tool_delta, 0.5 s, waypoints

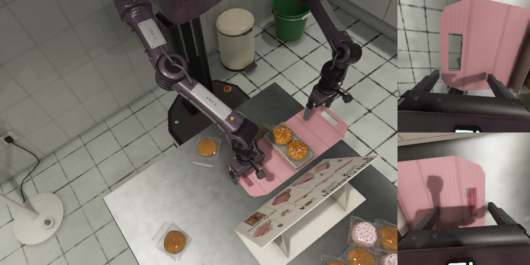R 7 1146 518, 1 100 1, -83 2 -56, 110. L 299 1143 762, -14 98 -10, -82 -17 -55, 110. Base. Camera 1159, -13 84 52, 99 15 0

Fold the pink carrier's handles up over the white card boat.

R500493502501500500500 L500508502 B500500500
